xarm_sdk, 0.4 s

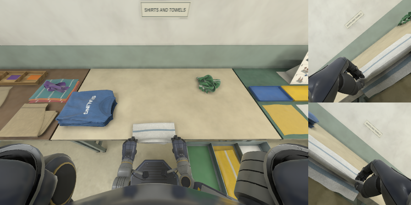R 285 -123 833, 59 4 -81, 81 5 59, 1, tips 15 40 123, 20 56 126, 4 57 126, -13 50 122, -27 51 109. L 279 117 834, 59 -3 -81, -80 4 -59, 1, tips 14 -39 124, 21 -55 127, 4 -55 126, -13 -48 122, -28 -49 109. Base. Head 0 54. Camera 103 -1 1516, 58 0 -81, 0 -100 0
right.set_servo_cartesian([285.2, -122.9, 833.4, 144.0, -0.1, 93.6])
right.set_gripper_position(11)
right.move_thumb(15.2, 40.0, 122.9)
right.move_index(20.3, 55.8, 125.8)
right.move_middle(3.9, 56.7, 125.9)
right.move_ring(-13.0, 49.9, 122.0)
right.move_little(-27.1, 50.9, 108.9)
left.set_servo_cartesian([278.9, 117.4, 834.0, -143.7, 0.1, -92.7])
left.set_gripper_position(6)
left.move_thumb(14.1, -38.8, 123.6)
left.move_index(21.1, -54.5, 126.6)
left.move_middle(3.9, -54.5, 125.7)
left.move_ring(-12.9, -47.5, 121.9)
left.move_little(-27.8, -48.6, 109.3)
base.move(0.0, 0.0, 0.0)
head.move(0.0, 54.4)

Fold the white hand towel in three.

right.set_servo_cartesian([281.2, -121.4, 829.9, 142.4, 0.2, 93.5])
right.set_gripper_position(0)
right.move_thumb(16.8, 53.8, 118.0)
right.move_index(19.8, 44.1, 121.4)
right.move_middle(4.4, 50.0, 122.9)
right.move_ring(-12.9, 49.4, 121.8)
right.move_little(-27.0, 50.9, 108.9)
left.set_servo_cartesian([273.5, 118.3, 830.0, -141.8, -0.3, -92.7])
left.set_gripper_position(4)
left.move_thumb(17.2, -56.1, 117.0)
left.move_index(19.9, -41.2, 121.2)
left.move_middle(4.1, -48.6, 122.9)
left.move_ring(-12.8, -47.9, 121.7)
left.move_little(-27.7, -48.6, 109.3)
base.move(-0.1, 0.0, 0.0)
head.move(0.1, 54.4)
